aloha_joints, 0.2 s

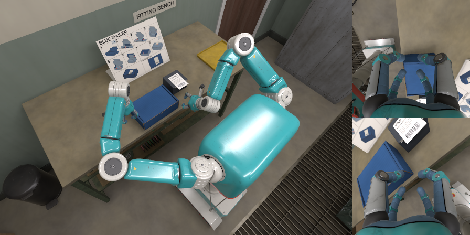R joints 131 21 -98 122 76 -81 -48, 383 -2 956, 70 -9 -71, -71 0 -70, 42, tips 0 -28 123, 27 0 122, 0 28 122, -27 0 123. L joints 89 72 -60 97 -79 102 87, 485 321 1021, 7 0 -100, 76 65 5, 38, tips 0 26 122, 25 0 121, 0 -25 121, -26 0 121. Torso joints 353. Base. Camera -16 493 1820, 36 -37 -85, -68 -74 3
[1.560, 1.258, -1.055, 1.686, -1.386, 1.773, 1.517, 0.30, 0.000, 0.026, 0.122, 0.025, 0.000, 0.121, 0.000, -0.025, 0.121, -0.026, 0.000, 0.121, 2.286, 0.372, -1.712, 2.129, 1.326, -1.419, -0.841, 0.33, 0.000, -0.028, 0.123, 0.027, 0.000, 0.122, 0.000, 0.028, 0.122, -0.027, 0.000, 0.123, 0.353, 0.000, 0.000, 0.000]

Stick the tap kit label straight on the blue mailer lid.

[1.591, 1.135, -1.080, 1.493, -1.464, 1.756, 1.446, 0.39, 0.000, 0.032, 0.124, 0.032, 0.000, 0.124, 0.000, -0.032, 0.124, -0.032, 0.000, 0.123, 2.310, 0.427, -1.846, 2.272, 1.090, -1.394, -0.992, 0.24, 0.000, -0.026, 0.123, 0.024, 0.000, 0.122, 0.000, 0.025, 0.122, -0.023, 0.000, 0.122, 0.354, 0.000, 0.000, 0.000]
